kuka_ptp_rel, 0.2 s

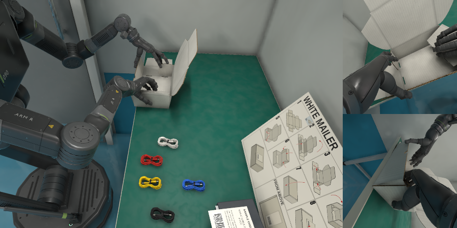R joints 68 16 -93 91 19 -38 13, 523 105 841, 63 2 -78, 15 98 15, 60, tips 14 9 124, 22 84 126, 1 84 125, -12 74 122, -27 75 109. L joints 26 24 4 99 38 -88 1, 519 299 871, -3 -20 -98, -99 12 0, 96, tips 20 7 122, 23 -117 119, 9 -149 102, -13 -118 117, -31 -110 98. Torso joints 291. Base. Camera 487 -681 1533, 12 69 -71, 99 -13 4

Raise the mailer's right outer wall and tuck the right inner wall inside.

R: PTP_REL {A1 -0.02, A2 0.03, A3 0.01, A4 0.08, A5 -0.05, A6 -0.03, A7 0.03}
R: GRIP(45.1)
L: PTP_REL {A1 2.52, A2 0.41, A3 -0.42, A4 0.21, A5 0.39, A6 -2.32, A7 1.11}
